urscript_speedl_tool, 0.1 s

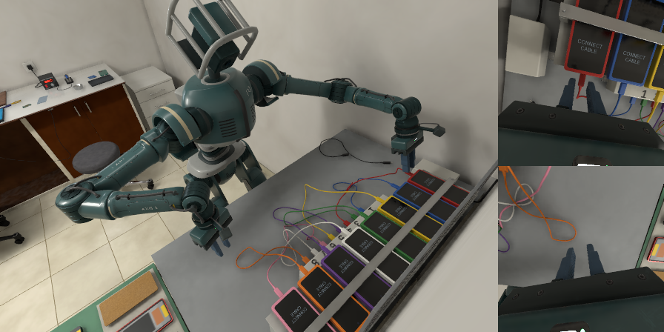R -144 646 379, 14 99 -9, -57 1 -82, 23. L 487 630 639, 20 94 -26, -79 0 -61, 22. Base. Camera 766, -7 66 74, 99 10 0

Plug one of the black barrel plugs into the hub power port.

speedl(in_tool([0.000, 0.000, 0.000, 0.00, 0.00, 0.00]), a=5) # right
rq_move(201) # right
speedl(in_tool([-0.181, -0.040, -0.098, 0.18, 0.01, -0.50]), a=5) # left
rq_move(204) # left
set_base([0.000, 0.000, 0.00])
